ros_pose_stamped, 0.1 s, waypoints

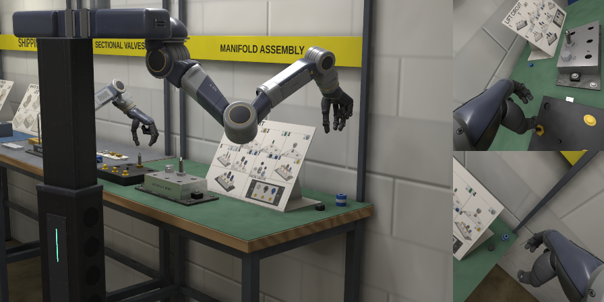R 403 -588 291, 0 0 -100, 99 -10 0, 49, tips 15 15 124, 24 79 125, 6 79 125, -10 40 66, -21 39 60. L 526 261 147, 0 -1 -100, -50 87 -1, 36, tips 15 -21 124, 24 -72 125, 6 -72 126, -10 -40 66, -21 -39 60. Base. Camera -1381 -1355 571, 83 53 -18, 54 -84 0
right_pose: {position: {x: 0.4027, y: -0.5879, z: 0.2907}, orientation: {x: -0.742, y: -0.671, z: 0.002, w: 0.000}}
right_gripper: {position: 0.0494}
right_thumb: {thumb_x: 0.0150, thumb_y: 0.0147, thumb_z: 0.1243}
right_index: {index_x: 0.0237, index_y: 0.0788, index_z: 0.1252}
right_middle: {middle_x: 0.0062, middle_y: 0.0794, middle_z: 0.1251}
right_ring: {ring_x: -0.0100, ring_y: 0.0402, ring_z: 0.0664}
right_little: {little_x: -0.0214, little_y: 0.0392, little_z: 0.0595}
left_pose: {position: {x: 0.5259, y: 0.2605, z: 0.1467}, orientation: {x: 0.256, y: -0.967, z: 0.003, w: 0.003}}
left_gripper: {position: 0.0359}
left_thumb: {thumb_x: 0.0151, thumb_y: -0.0214, thumb_z: 0.1242}
left_index: {index_x: 0.0240, index_y: -0.0724, index_z: 0.1251}
left_middle: {middle_x: 0.0063, middle_y: -0.0722, middle_z: 0.1255}
left_ring: {ring_x: -0.0098, ring_y: -0.0403, ring_z: 0.0659}
left_little: {little_x: -0.0213, little_y: -0.0392, little_z: 0.0596}
base: {forward: 0.0000, left: 0.0000, turn_left: 0.000}

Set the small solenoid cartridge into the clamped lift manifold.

right_pose: {position: {x: 0.4026, y: -0.5880, z: 0.2912}, orientation: {x: -0.742, y: -0.670, z: 0.002, w: 0.000}}
right_gripper: {position: 0.0495}
right_thumb: {thumb_x: 0.0151, thumb_y: 0.0149, thumb_z: 0.1243}
right_index: {index_x: 0.0238, index_y: 0.0784, index_z: 0.1254}
right_middle: {middle_x: 0.0065, middle_y: 0.0796, middle_z: 0.1250}
right_ring: {ring_x: -0.0101, ring_y: 0.0403, ring_z: 0.0660}
right_little: {little_x: -0.0215, little_y: 0.0389, little_z: 0.0598}
left_pose: {position: {x: 0.5439, y: 0.3061, z: 0.1214}, orientation: {x: 0.373, y: -0.928, z: 0.001, w: -0.001}}
left_gripper: {position: 0.0355}
left_thumb: {thumb_x: 0.0153, thumb_y: -0.0216, thumb_z: 0.1245}
left_index: {index_x: 0.0233, index_y: -0.0712, index_z: 0.1254}
left_middle: {middle_x: 0.0063, middle_y: -0.0724, middle_z: 0.1256}
left_ring: {ring_x: -0.0099, ring_y: -0.0397, ring_z: 0.0654}
left_little: {little_x: -0.0211, little_y: -0.0392, little_z: 0.0597}
base: {forward: 0.0002, left: -0.0004, turn_left: 0.000}
